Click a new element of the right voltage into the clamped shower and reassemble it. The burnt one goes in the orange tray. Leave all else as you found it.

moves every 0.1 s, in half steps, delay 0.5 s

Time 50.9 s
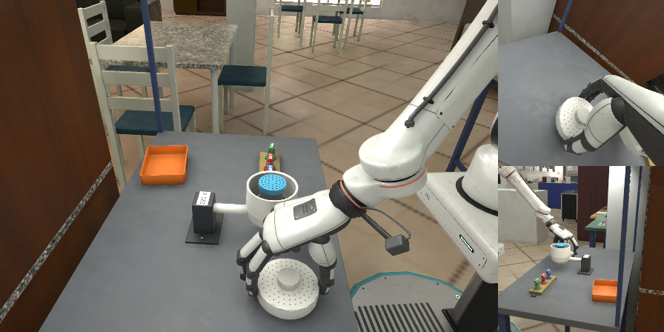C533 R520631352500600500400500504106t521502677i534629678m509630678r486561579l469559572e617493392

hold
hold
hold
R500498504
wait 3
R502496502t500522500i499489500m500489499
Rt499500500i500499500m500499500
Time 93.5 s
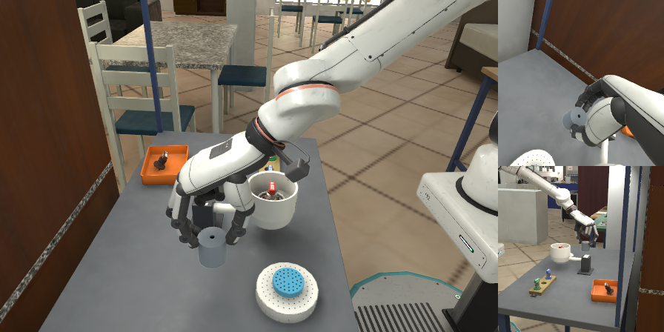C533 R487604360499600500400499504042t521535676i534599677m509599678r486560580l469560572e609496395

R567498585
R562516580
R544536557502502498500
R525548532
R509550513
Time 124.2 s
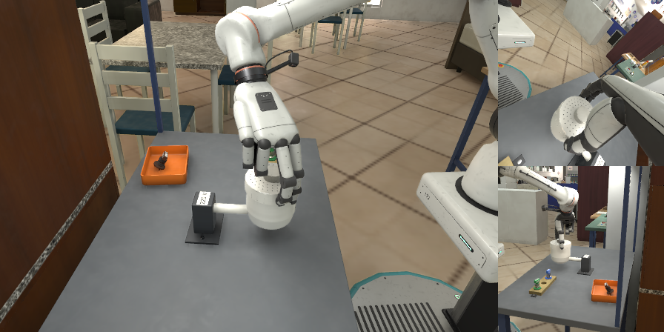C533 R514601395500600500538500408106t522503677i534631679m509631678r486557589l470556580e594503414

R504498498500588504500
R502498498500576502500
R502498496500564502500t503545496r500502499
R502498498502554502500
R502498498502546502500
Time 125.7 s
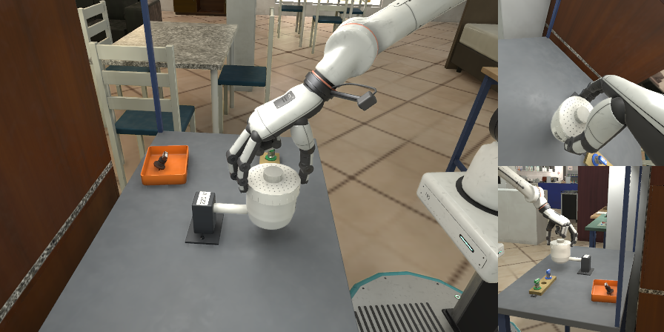C533 R515601395500600500401500486106t520503677i533631679m508631678r486561580l469559572e636487408

R500498496500544500500t506542497
R500498496500552500500
R500498496502566500500
R500498496502584500500
R498498496502594500500t504541497i498480501m500481499
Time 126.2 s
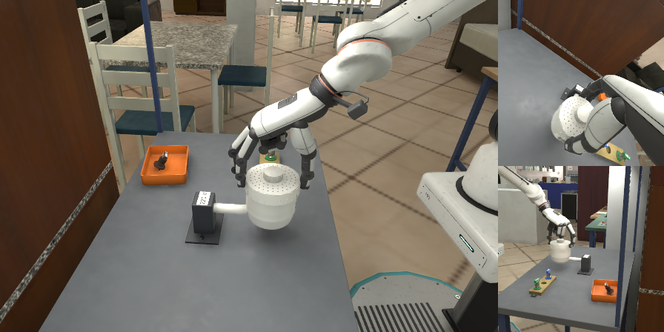C533 R515601395500600500401500514106t520504677i533631679m508631678r486561580l469559572e637487407

R498498498502596500500
R498498498502598500500
R500500498502598500500
R500500500500598500500t503543496i499478500m501480498
R500500500500596498500
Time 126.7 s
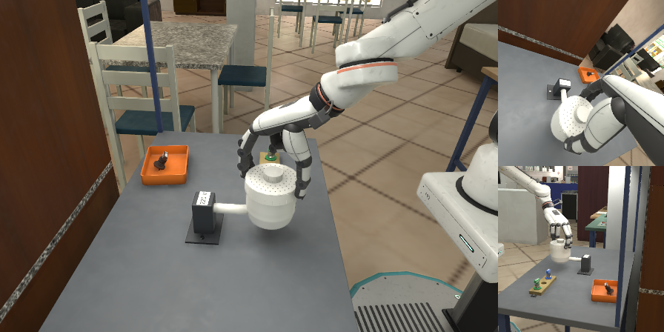C533 R515601395500600499419501559106t522504677i533632678m508632678r486561580l469559572e630488404

R500500502500596498500
R502500502500596498500t501541497i498478501
R502500502500596500500
R502500502500598500500t500539497i498480501m500481498
R504500502500596498500
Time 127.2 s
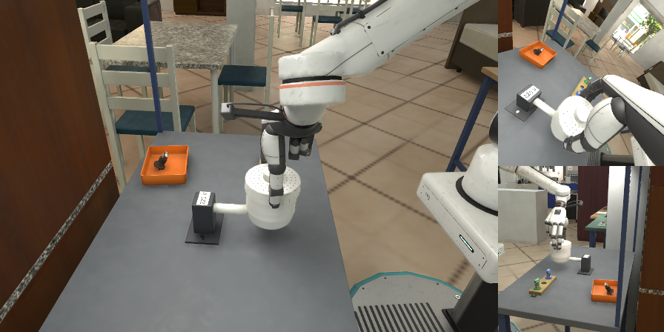C533 R514601394499600500506501600106t523504677i533632679m508632678r486561580l469559572e607497394

R504502504500596498500
R504502502498584500500
R506500502498566500500t500536498i498483501m500484499
R506500502498542498500t500516501i499492501m500493500
R504500502498520498500t500501500i500501500m500501500
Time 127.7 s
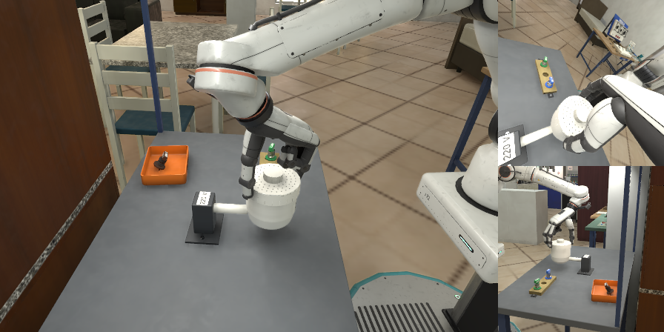C533 R514601394499600500582501557106t524504677i534632679m509631678r486561580l469559572e587511394

R504500500500506500500t501500500i500502500m500502500
Rt501500500i500503500m500502500
Rt500500501i500503500m500503500
Rt500498500i500504500m500504500
Rt498491500i500508500m500508500r500497504l500500504
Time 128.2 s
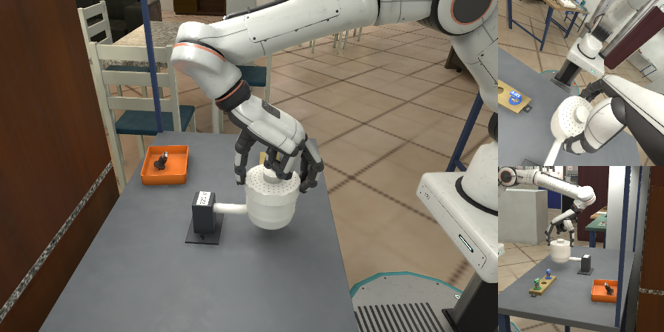C533 R514601394500600500600500492107t523502677i534631679m509631678r486561580l469559572e581516402

R502498502500488500500t498491499r500496506l500498505
R502498502500466500500t498494500i499503499m500504500r500497509l501497509
R502498500500442500500t499500500i499499499r500499505
R502498500500420500500r500500503l500501504
R502498500500408500500r500500503l500500503
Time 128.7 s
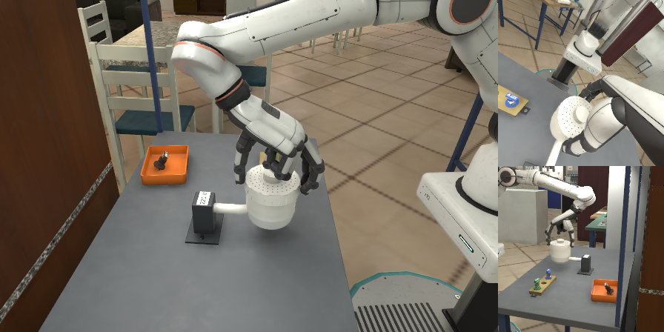C533 R514601394500600500599500489115t524499677i534635679m509635678r486561580l469559572e581516402

R502498500502402500500
R502496500502402500500r500500503l501499502
R502496500502402500500r500500503l501499501
R502496500502404502500
R502496500502404502500
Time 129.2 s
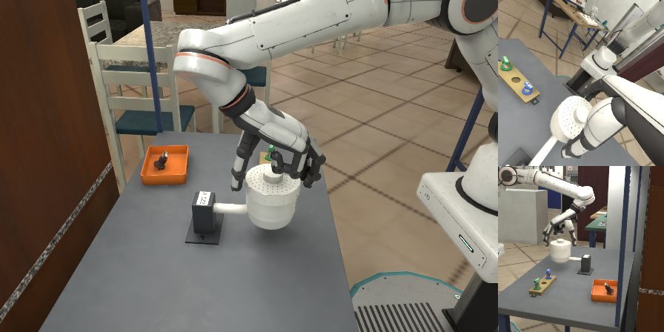C533 R514602394500600499596501529128t522491677i533641678m509641678r486557589l469556582e583514398

R502496500502404502500
R502496500500402502500
R502496500500404502500
R504496500500404502500
R504496500498404502500
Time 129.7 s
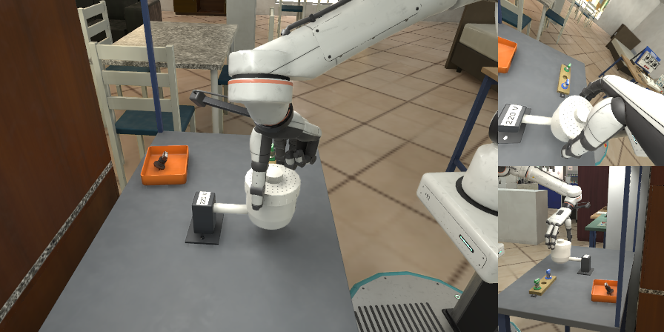C533 R514602394500600499535501594127t522492677i533641678m509641678r486557593l470555585e599502393

R504496502498404502500
R504496502498412502500
R504496502498430502500
R502496502498444502500
R500498502498454502500
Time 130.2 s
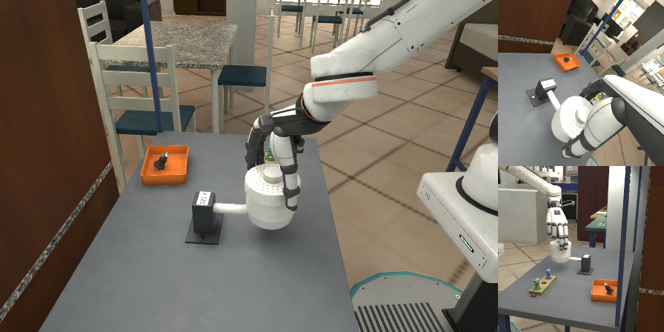C533 R514602394501600500447500585127t522492677i533641678m509641678r486557593l470555585e621490400

R500496502498462502500
R500496502498466502500
R500498504498470502500
R500498504498472502500
R502498502498472500500
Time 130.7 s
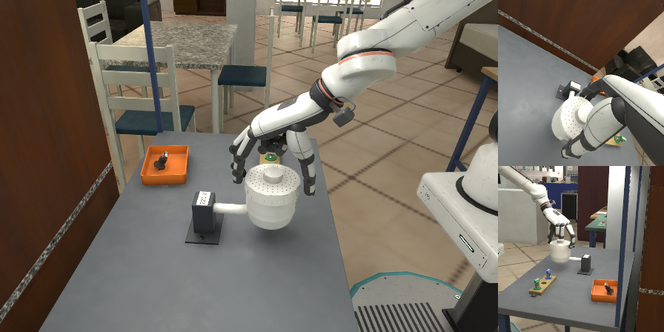C533 R515602394502600501404501527127t522492677i533641678m509641678r486557594l470555585e635487407

R502498502498472500500
R500500504498472500500
R500500502498468500500
R500500502498464500500
R500498502498462500500
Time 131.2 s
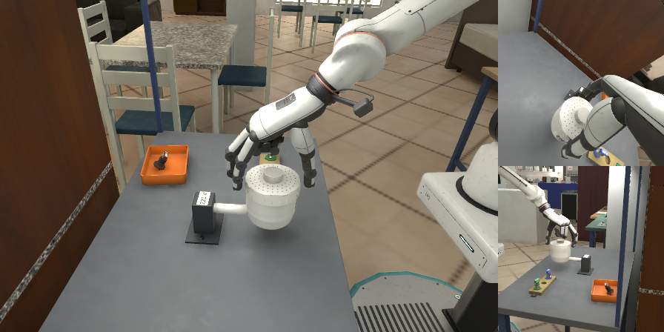C533 R515602394500600501400501497127t522492677i533641678m509641678r486557594l470555585e636487408

R502498502500454500500
R502498502500448500500
R502500502498436500500
R502502502498426498500
R500502502500416498500
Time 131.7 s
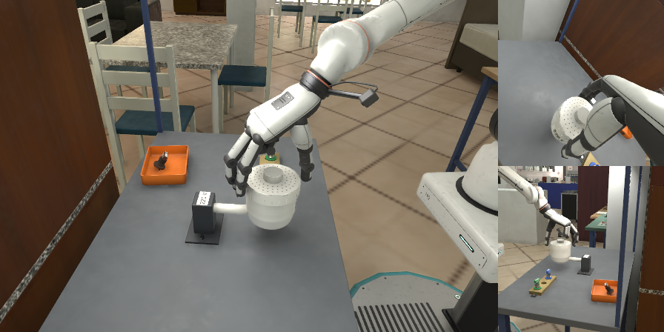C533 R514602394500600500406500465127t522492677i533641678m509641678r486557594l470555585e633487409

R500502502500410498500
R502502502500404496500
R502502502500404496500
R502502502500414496500
R504502502502432496500
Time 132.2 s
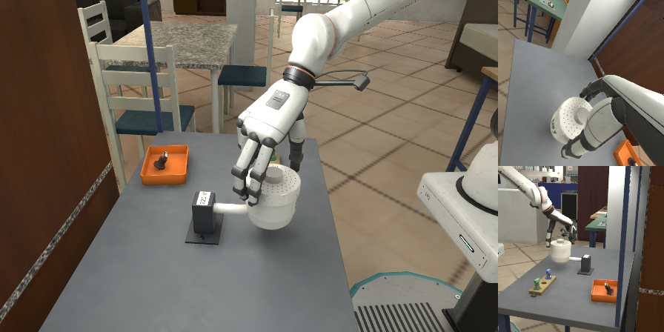C533 R514601394499600500438500422127t522492677i533641678m509641678r486557594l470555585e622490412

R504500502502454496500t500506500i500493500m500494500
R502500502502476496500t500512500i500488500m500489500
Rt500512500i500488500m500488500
Rt499499500i500494500m500495500
Rt499502500i500498500m500501500
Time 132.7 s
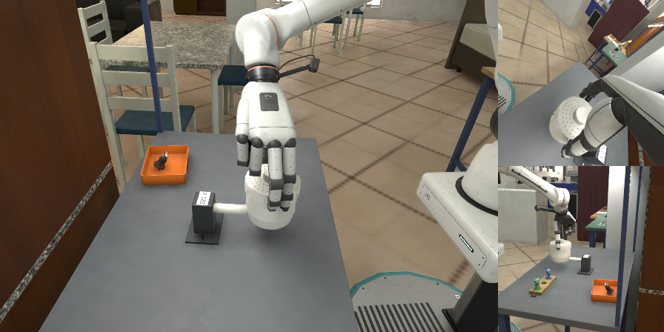C533 R514601394498600499519500402127t522492677i533641678m509641678r486557594l470555585e599500415

Rt500519501i500491501m500493500r500500498l500501498
Rt502537500i499484501m500485499r500500496l501500496
Rt503548497i499477500m500478497r500500496l501501496
R504498500500502500500t503546497m500480498r500500496l501501496
R504498500500522500500i499477500m500479498r500500496l501501496
